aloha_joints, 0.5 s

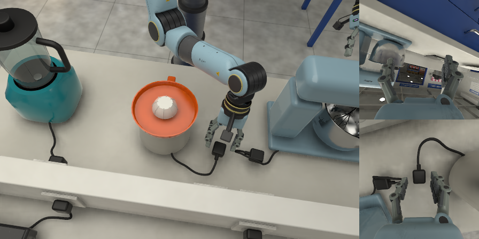R joints 27 6 83 -6 -101 -128, 542 -333 61, 13 -21 -97, -83 -56 1, 56. L joints 12 20 90 55 -56 -27, 592 257 98, 68 -48 -55, 43 87 -23, 104. Torso joints 555. Camera 705 -648 739, -38 34 -86, 61 79 5
[0.217, 0.342, 1.570, 0.959, -0.979, -0.472, 1.00, 0.472, 0.106, 1.449, -0.112, -1.766, -2.242, 0.53, 0.555]

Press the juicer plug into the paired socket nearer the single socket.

[0.217, 0.342, 1.569, 0.960, -0.979, -0.473, 1.00, 0.457, 0.108, 1.386, -0.109, -1.687, -2.231, 0.54, 0.555]
